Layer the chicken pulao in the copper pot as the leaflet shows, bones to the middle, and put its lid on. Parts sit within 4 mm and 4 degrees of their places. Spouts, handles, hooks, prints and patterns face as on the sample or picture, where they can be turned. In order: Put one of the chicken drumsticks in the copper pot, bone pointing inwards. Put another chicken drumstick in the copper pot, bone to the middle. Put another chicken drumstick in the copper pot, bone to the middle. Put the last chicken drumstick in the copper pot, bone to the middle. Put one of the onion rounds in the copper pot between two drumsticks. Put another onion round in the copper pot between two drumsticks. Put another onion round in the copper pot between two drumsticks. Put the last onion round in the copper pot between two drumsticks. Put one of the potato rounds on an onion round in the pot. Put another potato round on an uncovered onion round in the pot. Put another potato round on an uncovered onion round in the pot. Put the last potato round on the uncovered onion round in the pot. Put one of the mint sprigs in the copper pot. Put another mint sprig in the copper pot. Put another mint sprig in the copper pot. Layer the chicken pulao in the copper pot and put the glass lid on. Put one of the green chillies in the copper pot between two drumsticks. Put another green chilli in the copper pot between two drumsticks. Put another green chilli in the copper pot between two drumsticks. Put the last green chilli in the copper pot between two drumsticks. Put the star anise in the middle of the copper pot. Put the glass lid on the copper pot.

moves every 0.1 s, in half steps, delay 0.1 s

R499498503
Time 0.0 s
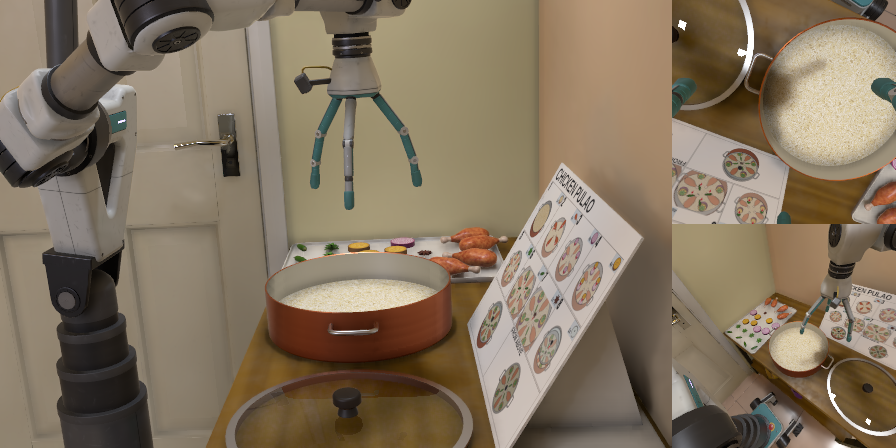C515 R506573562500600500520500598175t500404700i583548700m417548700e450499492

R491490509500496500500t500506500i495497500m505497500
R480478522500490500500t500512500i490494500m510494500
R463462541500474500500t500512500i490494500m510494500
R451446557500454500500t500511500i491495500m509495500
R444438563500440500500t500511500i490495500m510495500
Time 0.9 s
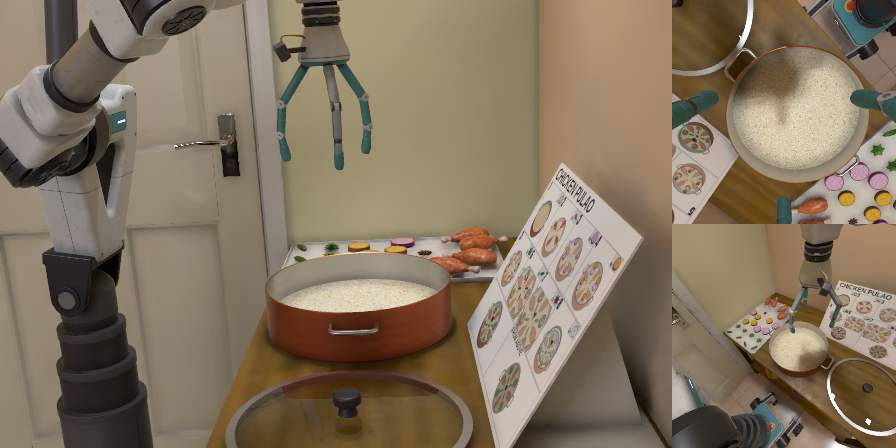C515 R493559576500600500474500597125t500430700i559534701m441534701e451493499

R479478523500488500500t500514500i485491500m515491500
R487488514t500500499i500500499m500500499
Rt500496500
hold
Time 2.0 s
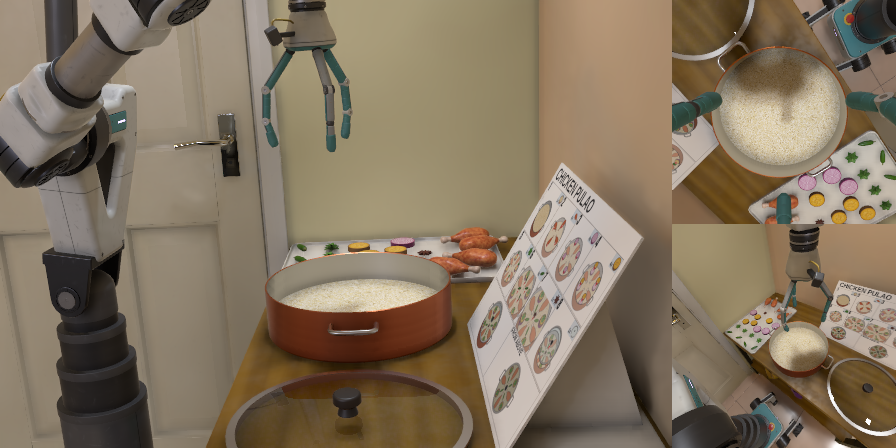C515 R490556580500600500466500594129t500429700i561535699m439535699e451491500

hold
R497498504
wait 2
B500501500
B499508503
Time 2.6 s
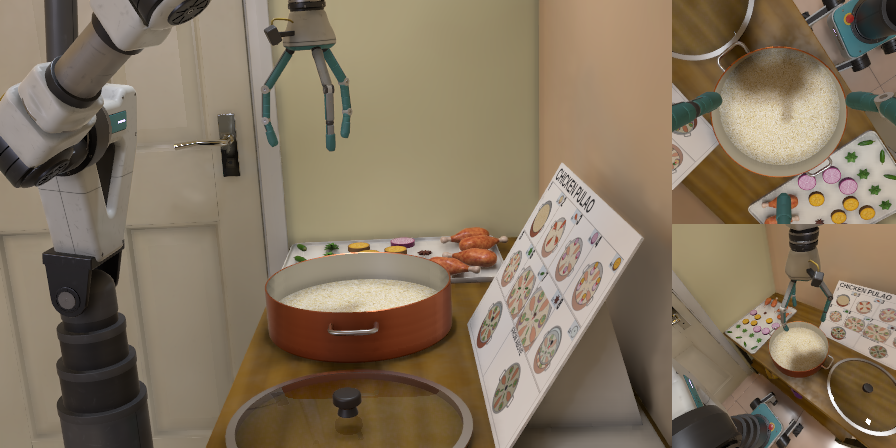C515 R489555580500600500467500594129t500429700i561535699m439535699e451491501

B499520507
B498534511
B497547515
B495556518
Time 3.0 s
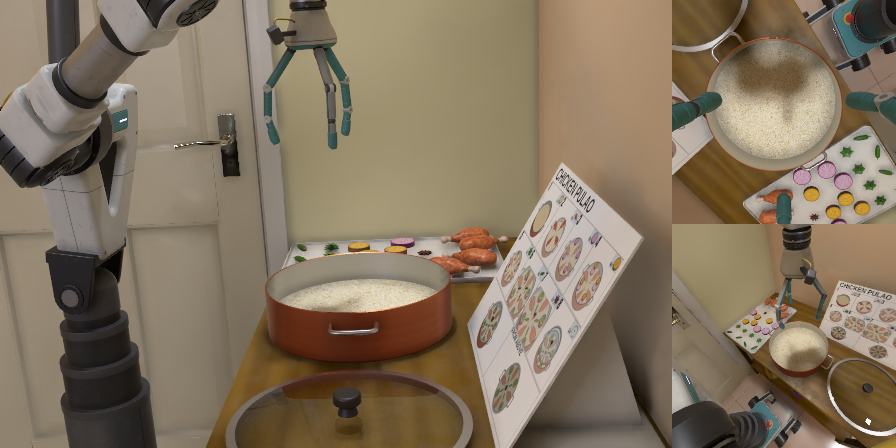C515 R491555591500600501464500593129t500429700i561535699m439535699e456491517

B495561520
B495562521
B495560521
B495556520
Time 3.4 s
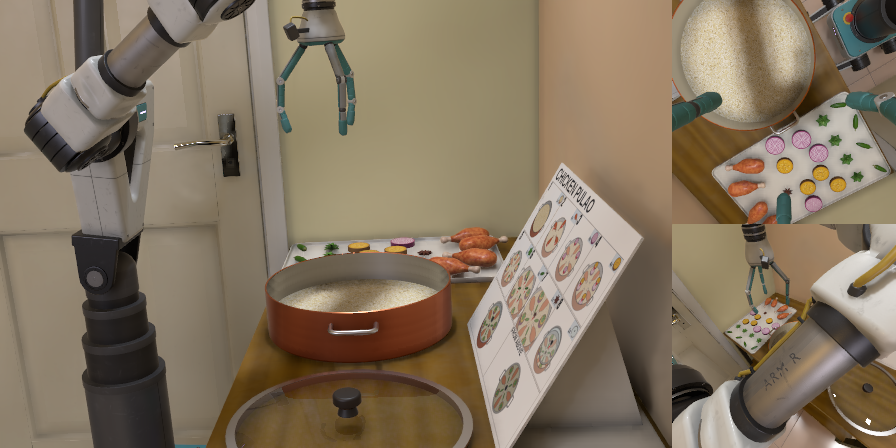C515 R494555627500600499459501591129t500429700i561535699m439535699e463491548

B496550517
B497541514
B498529510
B498515506
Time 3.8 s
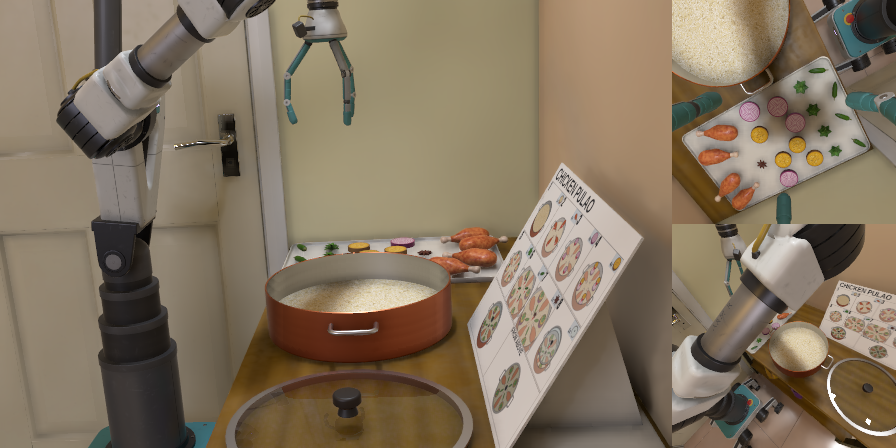C515 R495555652500600499454501589129t500429700i561535699m439535699e467491568

hold
hold
hold
hold
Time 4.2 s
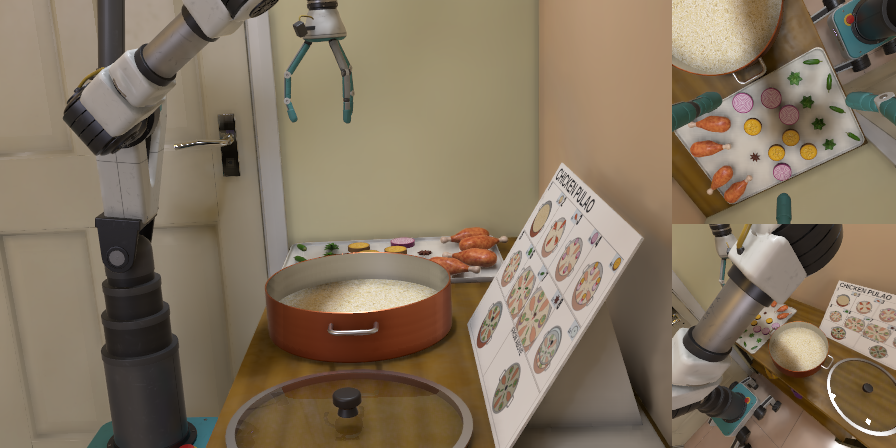C515 R495555653500600500454500589129t500429700i561535699m439535699e467492568

hold
hold
hold
hold
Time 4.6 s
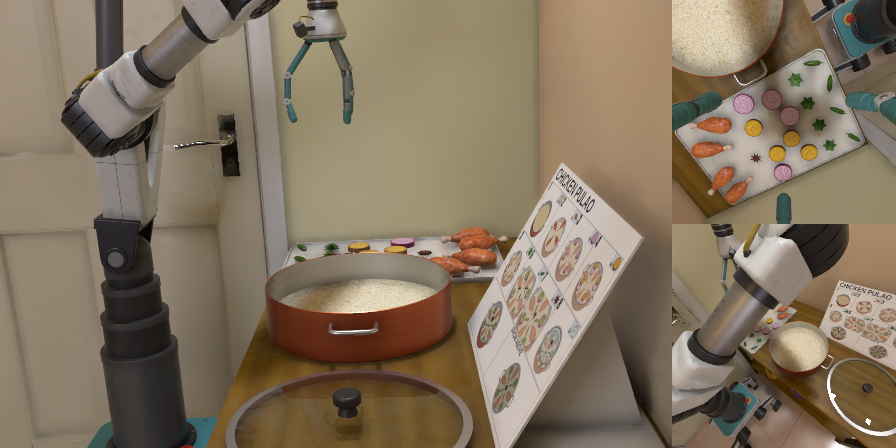C515 R495555654500600500454500589129t500429700i561535699m439535699e467491570

hold
hold
R499504503e507514496
R499518503e518538495
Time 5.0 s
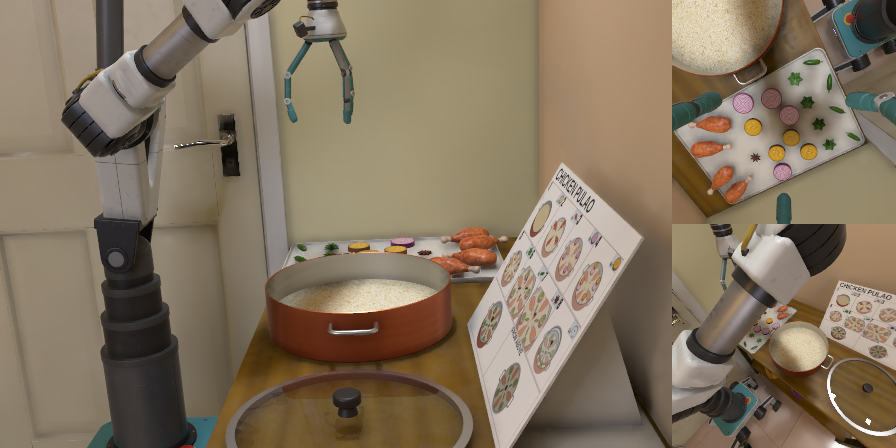C515 R495555654500600500454500589129t500429700i561535699m439535699e467492570

R501538502e531566494
R503554501499500503500e539586492
R503564501e544594492
R499564503e541590491
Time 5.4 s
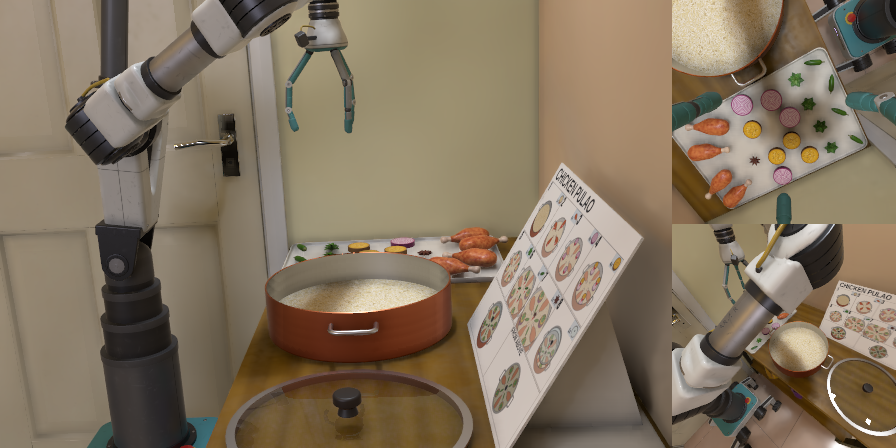C515 R495563654499600500454500589129t500429700i561535699m439535699e473504569

R497556504e537582493
R497546502e533574493
R495540503e531570494
R495530503e530568497
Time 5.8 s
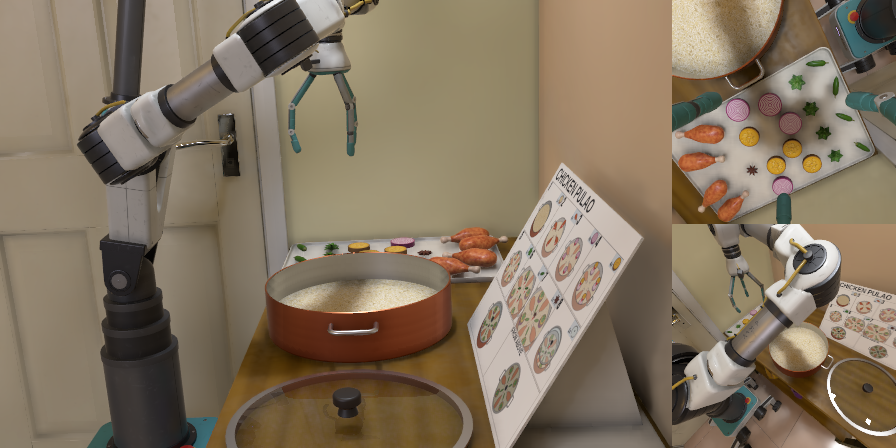C515 R495573654499600500454500589129t500429700i561535699m439535699e479517568

R493514504499500498500e526552497
hold
hold
hold
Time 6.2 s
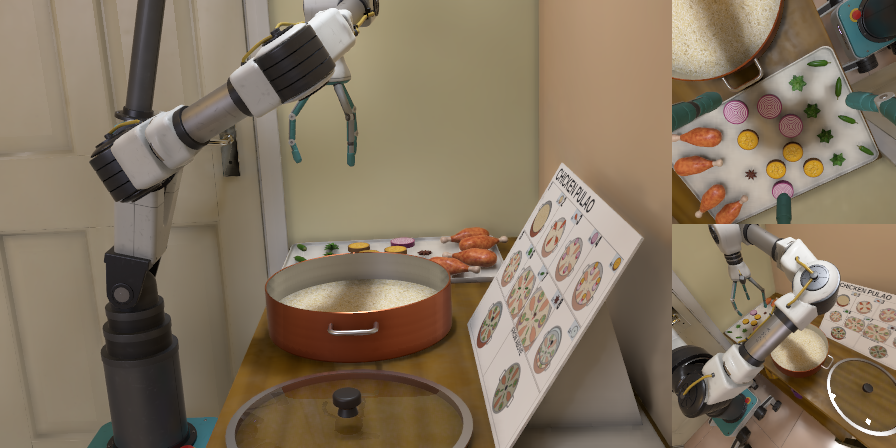C515 R495575654500600500454500589129t500429700i561535699m439535699e482523569

R499502503500500500500
hold
R499500503t500502500i498499500m502499500
R514506508t500507500i493496500m507496500
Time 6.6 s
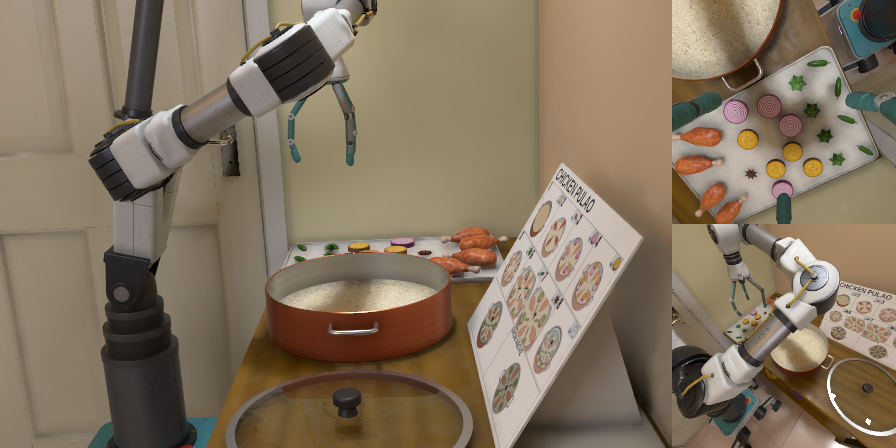C515 R495576654500600500454500589129t500429700i561535699m439535699e482523569

R534516516t500511500i489494500m511494500
R556530526500502500500t500511500i489494500m511494500
R573540533502504499500t500511500i489494500m511494500
R590550539504508500500t500511500i489494500m511494500
